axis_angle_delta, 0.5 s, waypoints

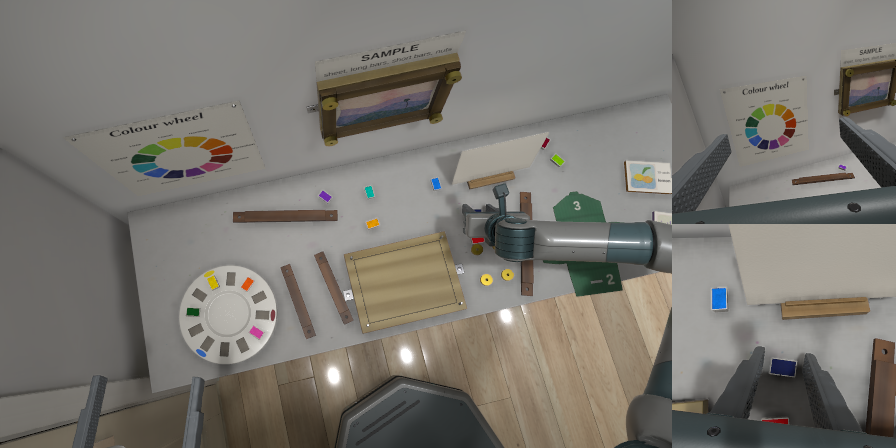R 558 -446 827, 41 -25 -88, -53 -85 0, 45. L 565 263 1270, 81 -55 -21, -55 -83 6, 128. Base. Camera 465 19 2000, 20 -13 -97, -54 -84 0

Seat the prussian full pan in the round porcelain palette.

right position: 0.0 -0.1 -0.5; gripper: 2.5
left position: 0.0 0.0 0.0; rotation: 0.05 1.00 0.01 0.1
base: 0.0 0.0 0.0
